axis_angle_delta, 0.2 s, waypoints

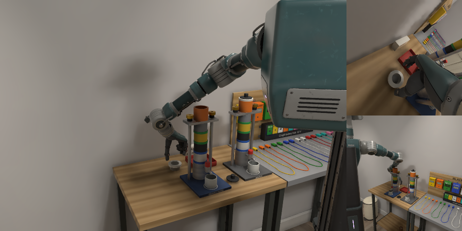R 420 -503 72, 0 1 -100, -57 -82 -1, 78, tips 15 0 125, 23 93 126, 6 93 126, -10 40 66, -21 39 60. Base. Camera 169 578 595, 22 -93 -29, -97 -23 -1

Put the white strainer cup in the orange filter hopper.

position: 0.1 0.0 -1.8; rotation: -0.39 -0.85 0.35 0.2; gripper: 7.9; thumb: 0.0 -0.1 0.0; middle: 0.0 0.0 0.0; ring: 0.0 -0.1 -0.1; little: 0.0 0.0 0.0
base: 0.0 0.0 0.0
